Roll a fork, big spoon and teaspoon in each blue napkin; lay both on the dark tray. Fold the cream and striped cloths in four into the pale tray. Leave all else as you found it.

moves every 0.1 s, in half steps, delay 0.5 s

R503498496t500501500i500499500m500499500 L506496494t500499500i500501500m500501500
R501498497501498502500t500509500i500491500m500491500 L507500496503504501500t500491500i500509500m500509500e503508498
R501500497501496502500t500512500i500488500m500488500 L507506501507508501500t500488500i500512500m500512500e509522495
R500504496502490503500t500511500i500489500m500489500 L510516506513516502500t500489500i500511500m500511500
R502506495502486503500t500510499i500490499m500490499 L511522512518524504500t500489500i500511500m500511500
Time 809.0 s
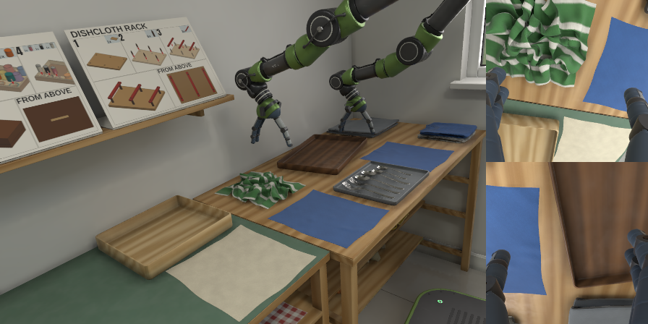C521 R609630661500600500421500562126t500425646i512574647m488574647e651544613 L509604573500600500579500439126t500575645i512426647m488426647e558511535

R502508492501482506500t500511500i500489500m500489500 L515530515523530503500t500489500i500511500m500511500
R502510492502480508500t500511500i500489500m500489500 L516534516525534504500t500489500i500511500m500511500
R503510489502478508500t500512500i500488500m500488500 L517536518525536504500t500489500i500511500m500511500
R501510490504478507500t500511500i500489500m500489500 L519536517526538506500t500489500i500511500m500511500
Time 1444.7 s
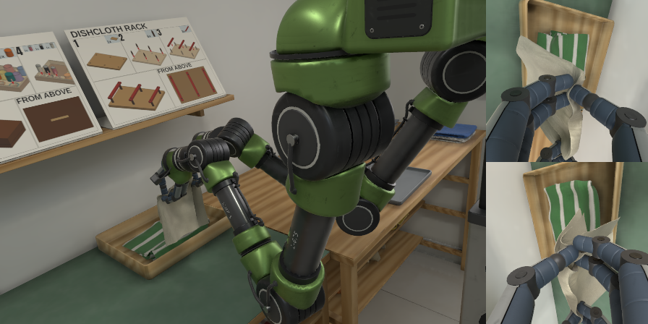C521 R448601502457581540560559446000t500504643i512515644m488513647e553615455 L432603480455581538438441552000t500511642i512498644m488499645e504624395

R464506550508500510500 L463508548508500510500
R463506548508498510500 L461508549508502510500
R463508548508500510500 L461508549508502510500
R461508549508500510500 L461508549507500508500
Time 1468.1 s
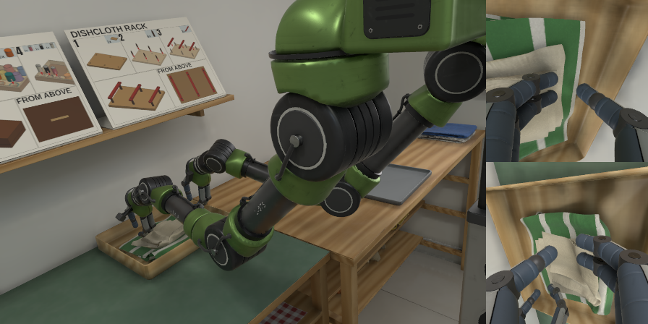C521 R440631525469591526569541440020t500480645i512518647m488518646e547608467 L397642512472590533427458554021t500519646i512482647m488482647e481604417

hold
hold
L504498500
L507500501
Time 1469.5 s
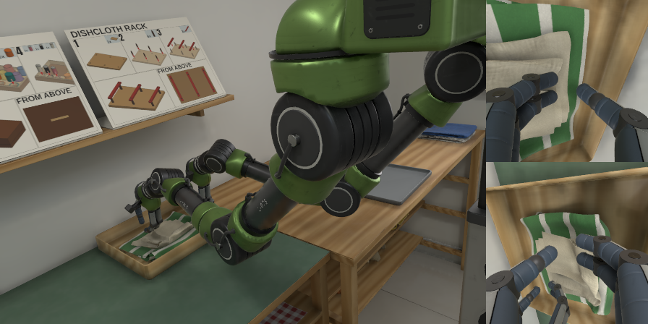C521 R440631525469591526569541440020t500480645i512518647m488518646e547608467 L402641514468591526428459556021t500519646i512482647m488482647e484604420

L503514501
L503516501500500500500
L502512499
L502510499
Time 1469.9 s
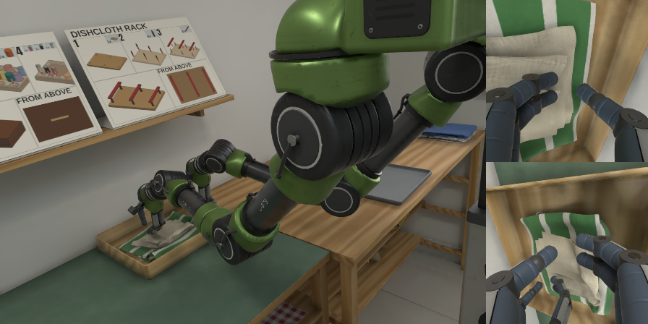C521 R440631525469591526569541440020t500480645i512518647m488518646e547608467 L403644515468591525428459556021t500519646i512482647m488482647e484604420

hold
hold
hold
hold
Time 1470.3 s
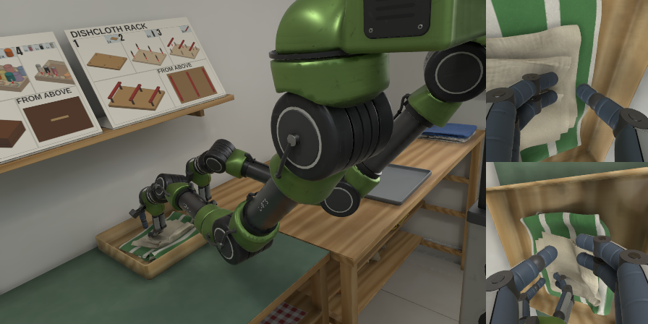C521 R440631525469591526569541440020t500480645i512518647m488518646e547608467 L403647515468591525429459557021t500519646i512482647m488482647e484604420

hold
L501498497
L498498497
L494498494
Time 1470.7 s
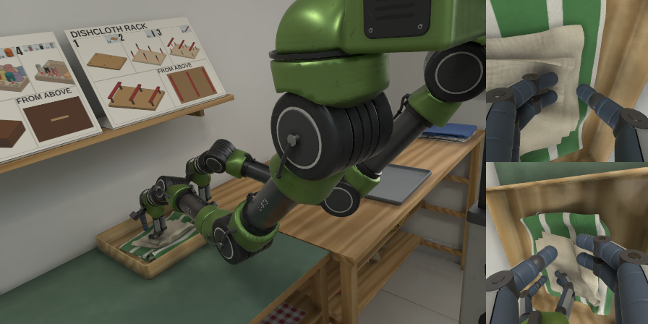C521 R440631525469591526569541440020t500480645i512518647m488518646e547608467 L403648515468591525429459557021t500519646i512482647m488482647e484604420

L493498492
L492498493
L492498493
L492498493
L493496492
L494496494
L495496496
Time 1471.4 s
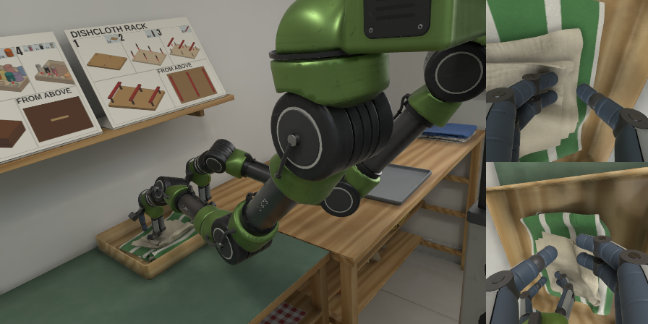C521 R440631525469591526569541440020t500480645i512518647m488518646e547608467 L402648514468591525429459557021t500519646i512482647m488482647e484603420

L496498497
L498498497
L501498497
hold
